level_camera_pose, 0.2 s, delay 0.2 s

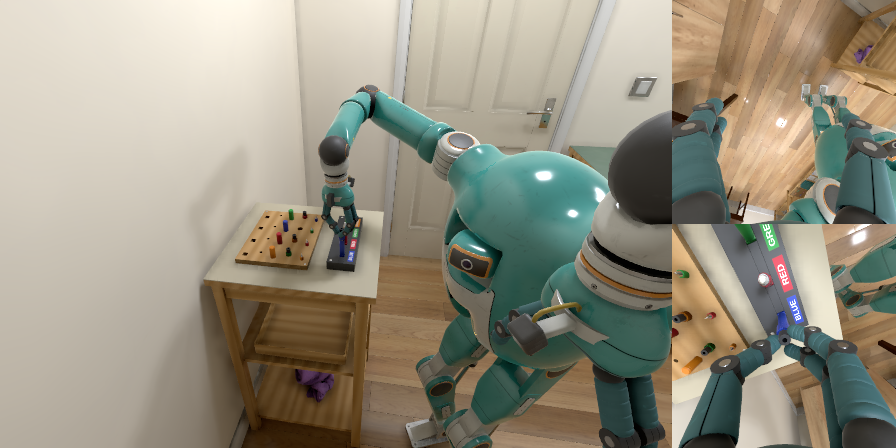R 8 552 798, 7 100 0, 88 -6 -46, 3, tips 0 -11 146, 12 11 147, -12 7 146. L 203 322 187, 0 100 0, -26 0 97, 126, tips 0 75 145, 12 -74 147, -12 -74 147. Base. Camera 1525, 0 55 83, 100 1 0
R502638450507600500588494454003t500500500i500500500m500500500 L551581297500600500474500597126t500500500i500500500m500500500 B500500500

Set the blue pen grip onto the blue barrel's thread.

R501638451504600495518495402000t500502500i500496499 L551580297
